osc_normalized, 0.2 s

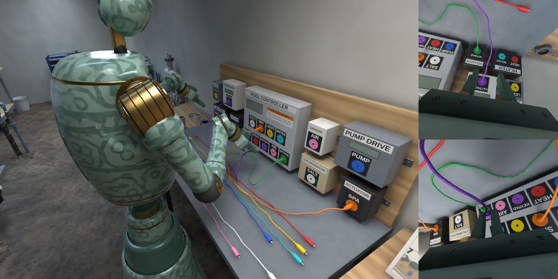R 497 -71 137, 69 -13 -71, 25 97 6, 13. L 443 339 242, 70 2 -72, -1 100 1, 40. Base. Camera -37 -734 655, 38 79 -48, 89 -46 -6

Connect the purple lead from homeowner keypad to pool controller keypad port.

[0.125, 0.189, -0.059, 0.018, -0.007, 0.164, 1.00, 0.000, 0.000, 0.000, 0.000, 0.000, 0.000, 0.27, 0.000, 0.000, 0.000]
